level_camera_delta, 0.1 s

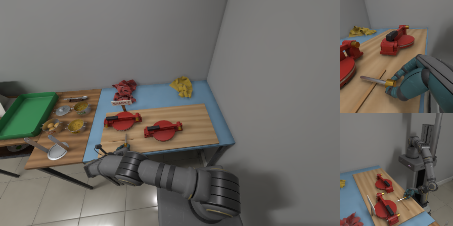R -259 752 348, -10 65 76, 99 0 13, 4, tips 12 26 104, 13 50 105, 5 34 54. Base. Camera 777, 0 79 62, 100 0 0

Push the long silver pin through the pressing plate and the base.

R500500500500500500496t502518494i503482493m500500500
